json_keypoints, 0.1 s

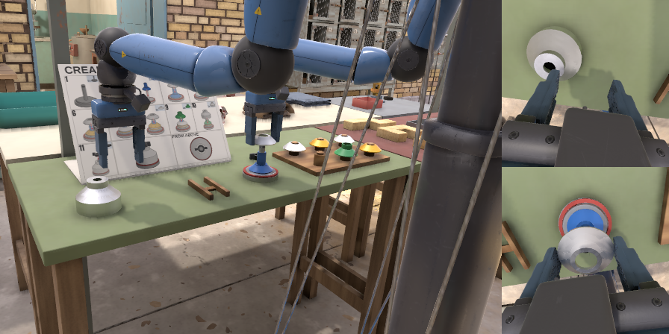R 411 5 107, 0 0 -100, 0 -100 0, 69. L 407 373 103, 0 -1 -100, 0 -100 1, 64. Base. Camera -408 623 379, 77 -55 -33, -56 -82 6
{"right": {"points": [410.7, 5.2, 227.2, 410.6, 49.4, 107.0, 410.6, -39.7, 107.3]}, "left": {"points": [406.7, 374.3, 223.0, 406.6, 331.5, 103.3, 406.6, 415.4, 102.7]}, "base": [0.0, 0.0, 0.000]}

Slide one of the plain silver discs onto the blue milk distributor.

{"right": {"points": [410.7, 5.1, 227.2, 410.6, 46.7, 107.0, 410.6, -37.3, 107.3]}, "left": {"points": [407.1, 412.8, 217.7, 406.9, 370.9, 97.7, 406.8, 454.9, 97.7]}}
